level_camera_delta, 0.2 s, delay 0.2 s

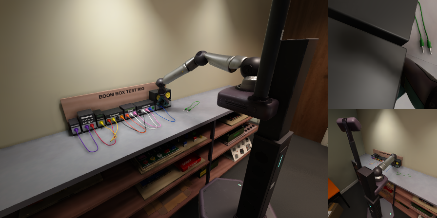R -51 485 1217, -50 87 -2, 79 47 41, 0, tips 15 37 105, 19 58 108, 7 45 62, -10 44 56, -22 42 50. Base. Camera 515, -1 38 92, 100 3 0

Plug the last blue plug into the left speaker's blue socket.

R495498509500502500500t507526481i506473479m500500500r500500500l500500500 B500500500
